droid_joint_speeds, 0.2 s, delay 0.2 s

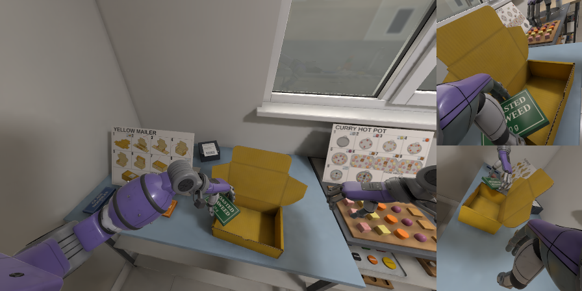R joints 62 61 -46 82 102 -70 -64, 481 -316 940, 1 0 -100, 33 94 0, 42, tips 15 18 124, 21 75 125, 4 75 126, -13 76 122. L joints 41 38 -38 116 48 -68 12, 424 76 905, -10 -13 -99, -78 62 0, 74, tips 15 -3 125, 21 -91 126, 4 -92 125, -12 -91 121. Torso joints 489. Base. Camera 139 21 1395, 78 19 -60, 24 -97 0

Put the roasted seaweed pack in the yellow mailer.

[0.00, 0.00, 0.00, 0.00, 0.00, 0.00, 0.00, 0.56, 0.000, 0.000, 0.000, 0.000, 0.000, 0.000, 0.000, 0.000, 0.000, 0.000, 0.000, 0.000, -0.11, -0.55, -0.22, 0.02, -1.13, -0.37, 0.80, 0.39, 0.000, 0.000, 0.000, 0.000, 0.000, 0.000, 0.000, 0.000, 0.000, 0.000, 0.000, 0.000, 0.000, 0.000, 0.000, 0.00]
